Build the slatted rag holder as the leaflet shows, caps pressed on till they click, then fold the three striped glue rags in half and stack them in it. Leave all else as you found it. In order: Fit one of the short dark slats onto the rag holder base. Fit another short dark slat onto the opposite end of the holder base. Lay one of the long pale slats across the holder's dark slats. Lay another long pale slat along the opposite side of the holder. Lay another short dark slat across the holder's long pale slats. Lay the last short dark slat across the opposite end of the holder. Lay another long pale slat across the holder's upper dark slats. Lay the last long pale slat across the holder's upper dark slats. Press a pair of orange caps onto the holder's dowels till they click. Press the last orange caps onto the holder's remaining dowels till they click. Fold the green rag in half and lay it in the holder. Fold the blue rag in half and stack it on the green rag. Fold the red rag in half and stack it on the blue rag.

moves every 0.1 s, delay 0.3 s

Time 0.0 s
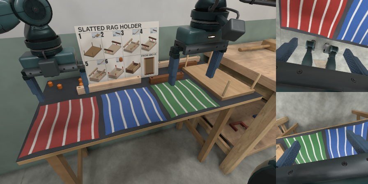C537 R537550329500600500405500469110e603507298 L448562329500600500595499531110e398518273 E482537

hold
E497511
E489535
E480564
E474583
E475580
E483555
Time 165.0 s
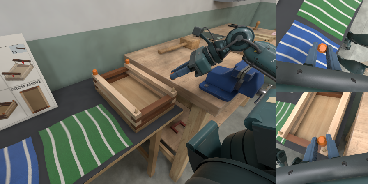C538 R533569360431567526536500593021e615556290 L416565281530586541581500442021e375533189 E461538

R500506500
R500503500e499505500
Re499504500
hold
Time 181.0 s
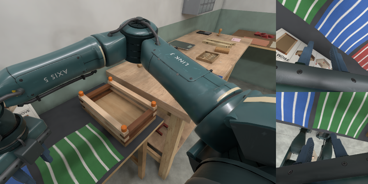C538 R442588287500600501528499596041e498527333 L393588300500600501472501404040e381535223 E461538

B502519430
B501517436
B501515443
B501513452
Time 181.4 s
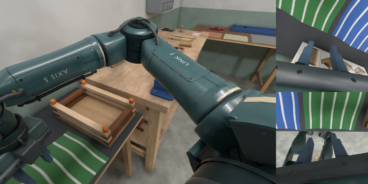C538 R442588287500600501528499596041e498527333 L393588300500600501472501404040e381535223 E461538

B501510463
B501506476
B500502489
hold
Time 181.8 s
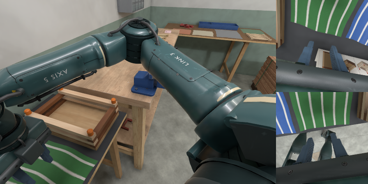C538 R442588287500600501528499596041e499527333 L393588300500600501472501404040e381535224 E461538

hold
hold
hold
hold
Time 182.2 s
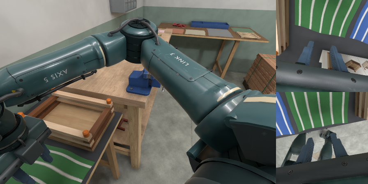C538 R442588287500600501528499596041e500527333 L393588300500600501472501404040e380535226 E461538

hold
E513504
E540514
E575527
E604538
E621544
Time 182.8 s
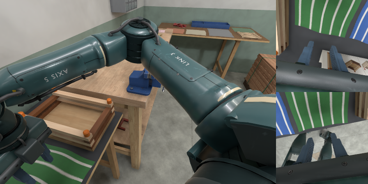C538 R443588288500600501529499596041e501527333 L394588301500600501471501404040e380535227 E462538

E622544
E605538
E573527
hold
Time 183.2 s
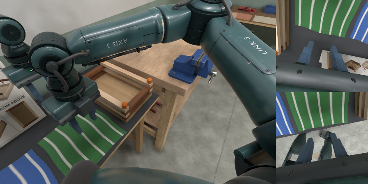C546 R470585306500600501564499577041e541524326 L430585338500600501437501422040e389532274 E484546

hold
hold
hold
hold
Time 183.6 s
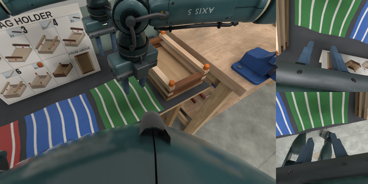C554 R500583314501600501587499548041e573521306 L474582358500600501413501451040e413529314 E506554

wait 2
R500503500 L500503500
R500507500 L500507500
R500513499 L500513500
R500518499 L501518500
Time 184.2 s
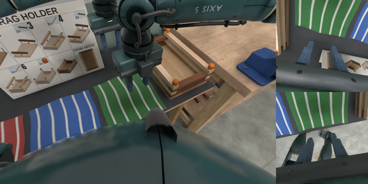C554 R501582314501600500588499547041e574521305 L476582358500600501412501453040e414529315 E507554

R500525499 L501525501
R501532499 L501532501
R501539498 L502539501
R501542498 L502542501e504518501
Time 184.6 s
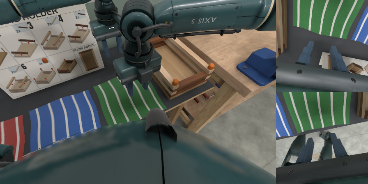C554 R501589314501600500588499547041e574524305 L477589358501600501412501452040e414532315 E507554

R500542499 L501542500e506517502
R500539499 L501540500e505516501
R501534499 L501535500
R501528499 L501528501
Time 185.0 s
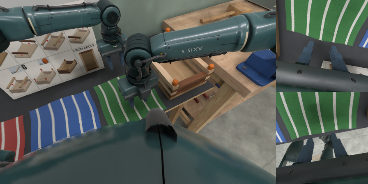C554 R502607313501600500588499547041e573533306 L477607359500600500412500452040e416540316 E507554

R500521499 L501521501
R500516499 L500516500
R500510500 L501510500
R500507500 L501507500
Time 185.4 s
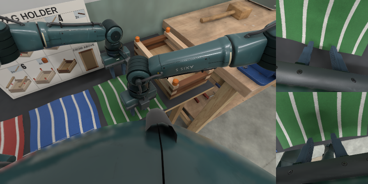C554 R502620313501600500588499547041e572541307 L478619359500600500412501452040e418546316 E507555

R500506500 L500506500
R500506500 L500506500
R500505500 L500505500
R500505500 L500504500
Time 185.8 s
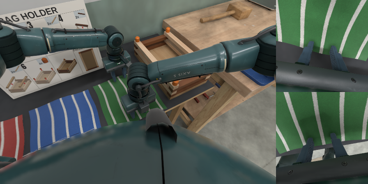C554 R502625312501600500588499547041e571544306 L478625359500600501412501452040e419549316 E507554

L500503500
hold
hold
R500502500500500500490 L500503500499500500493
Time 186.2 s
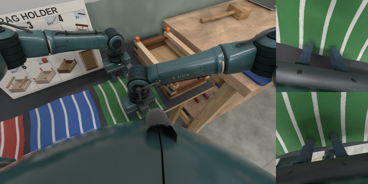C554 R502627313501600501588499547041e570545307 L478626359500600501412501452040e419550317 E507554

R500502500500500500490
R500502500500500500494
R501502500500500500503 L500503500500500500504
hold
hold
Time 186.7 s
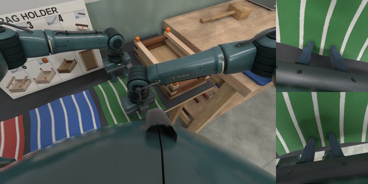C554 R502627313501600501588499547033e570545307 L478626359500600500412500452040e420550317 E507554

R501502500499500500494 L499503499499500500504
hold
R500502500
hold
hold
